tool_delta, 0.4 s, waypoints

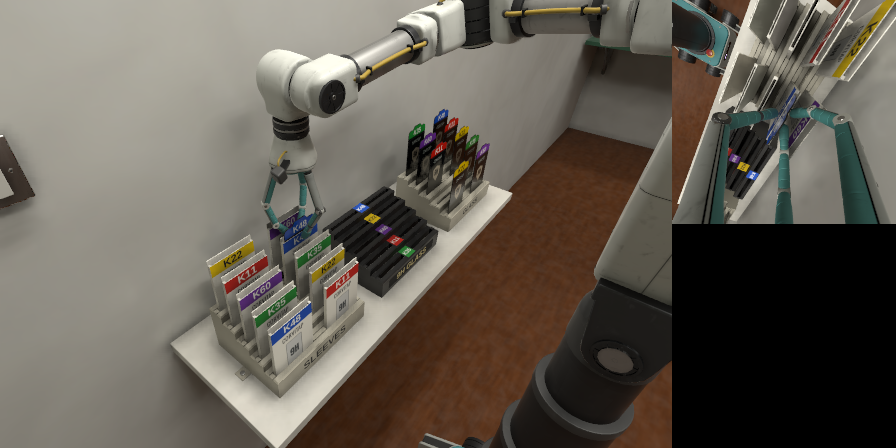R -73 489 626, 0 100 0, -76 0 65, 20, tips 0 -17 200, 14 8 199, -14 8 199. Base. Camera 698, 0 60 80, 100 0 0

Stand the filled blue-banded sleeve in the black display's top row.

R500499508500500500485t500509500i493495500m505497500 B500500500
